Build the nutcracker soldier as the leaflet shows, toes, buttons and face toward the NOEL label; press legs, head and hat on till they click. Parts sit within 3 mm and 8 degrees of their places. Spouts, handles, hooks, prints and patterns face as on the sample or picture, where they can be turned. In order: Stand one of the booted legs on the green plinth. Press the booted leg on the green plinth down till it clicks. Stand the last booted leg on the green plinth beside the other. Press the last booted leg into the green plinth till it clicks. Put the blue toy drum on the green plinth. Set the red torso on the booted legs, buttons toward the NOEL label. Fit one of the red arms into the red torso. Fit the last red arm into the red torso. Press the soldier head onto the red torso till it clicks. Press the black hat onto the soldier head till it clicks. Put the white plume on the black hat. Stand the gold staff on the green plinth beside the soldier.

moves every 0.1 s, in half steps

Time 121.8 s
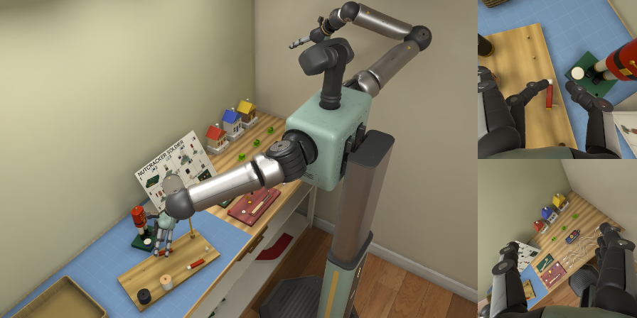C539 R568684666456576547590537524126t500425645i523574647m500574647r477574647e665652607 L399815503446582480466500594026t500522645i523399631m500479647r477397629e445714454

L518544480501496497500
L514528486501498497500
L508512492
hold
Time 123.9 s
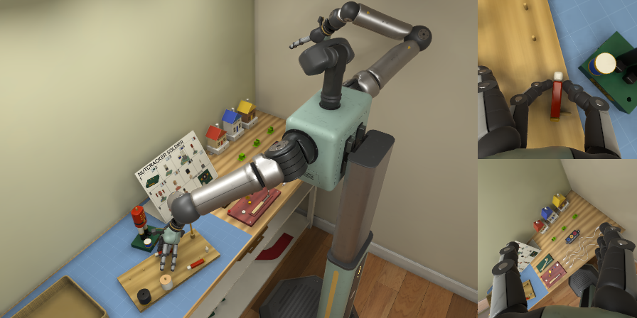C539 R568684666456576547590537524126t500425645i523574647m500574647r477574647e665651607 L401833501448583480464500593013t500517646i523400631m500486647r477397629e448722457

Lt500498499m500502499
Lt500493497i500499499m500510495r500502502
Lt500487494i500502502m500520490r500506505
Li500505504m500519492
Lt500492497i500507506m500511496r500506505
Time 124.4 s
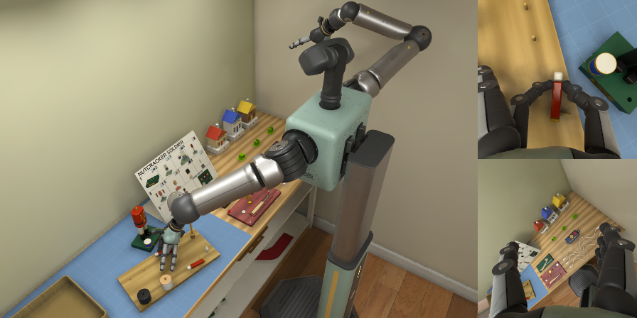C539 R568684666456576547590537524126t500425645i523574647m500574647r477574647e665651607 L401833501448583480464500593010t500515645i523402634m500487646r477402633e448722457

Li500507505r500506505
Li500506504r500506505
Lm500512495r500507505
Lt500492497m500513495
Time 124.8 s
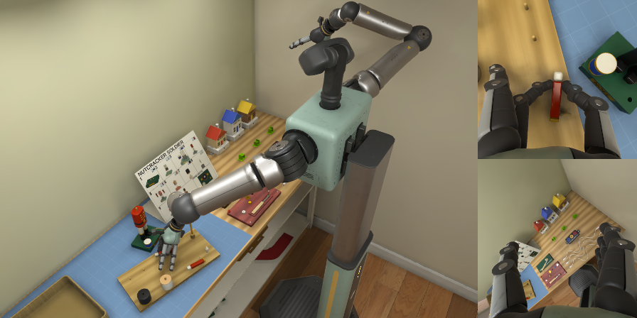C539 R568684666456576547590537524126t500425645i523574647m500574647r477574647e665651607 L401833500448583479464500593010t500515645i523414642m500487647r477407637e448722457

L500496500t500489496i500497498m500517493
L498482501501502502500t500488495m500519491r500505503
L494466500501506502500t500486494m500522490r500505503
L476454499500516504500t500491496i500497498m500514494r500505503
